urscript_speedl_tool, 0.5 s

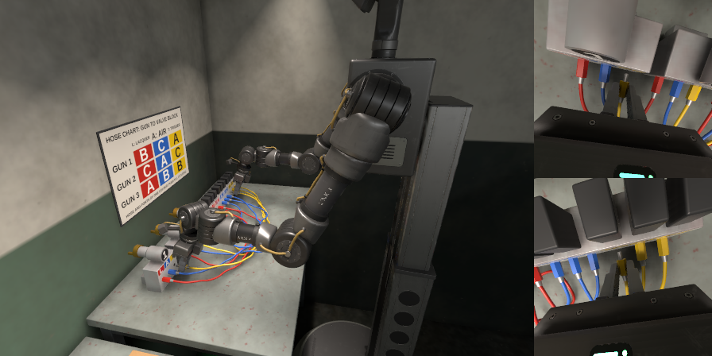R -164 616 1273, -31 95 7, 21 0 98, 15. L -283 618 730, -30 95 7, 21 -1 98, 15. Base. Camera 1512, -1 39 92, 100 2 0

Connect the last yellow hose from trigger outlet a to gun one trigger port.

speedl(in_tool([0.031, 0.000, 0.011, 0.01, 0.00, -0.02]), a=5) # right
rq_move(254) # right
speedl(in_tool([0.032, -0.001, 0.007, 0.00, 0.00, 0.00]), a=5) # left
rq_move(254) # left
set_base([0.000, 0.000, 0.000])
